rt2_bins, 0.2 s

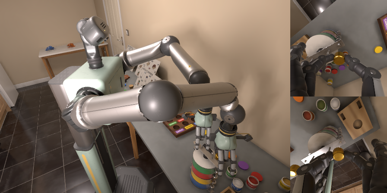R 607 -196 1067, -1 0 -100, 10 -99 -1, 19, tips 0 -20 144, 23 78 145, 0 17 146, -23 78 145. L 549 -79 1066, 0 0 -100, 4 100 0, 19, tips 0 21 144, 23 -77 145, 0 -16 146, -23 -77 145. Base. Camera 393 -649 1665, -15 82 -55, 99 13 -7

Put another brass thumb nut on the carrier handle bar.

0 131 125 115 128 128 128 246 128 128 128 128 128 128 128 128 128 128 128 128 122 128 116 128 128 128 245 128 128 128 128 128 128 128 128 128 128 128 128 128 128 128
